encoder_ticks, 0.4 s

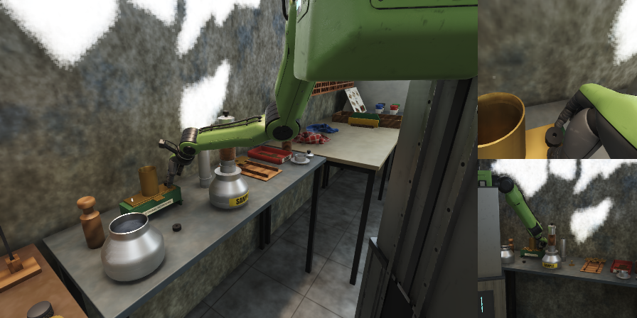R joints 2 32 75 -48 88, 501 -478 100, 38 12 -92, 30 -95 0, 16, tips 11 26 124, 15 70 125, 7 45 63, -10 43 56. Torso joints 909. Base. Camera 179 321 480, 7 -94 -34, -100 -7 -2
2075,2417,2906,1499,3049,16,11,26,124,15,70,125,7,45,63,-10,43,56,909,0,0,2048

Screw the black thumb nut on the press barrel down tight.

2078,2416,2904,1495,3045,23,15,20,125,15,73,125,6,44,73,-10,40,65,909,0,0,2048
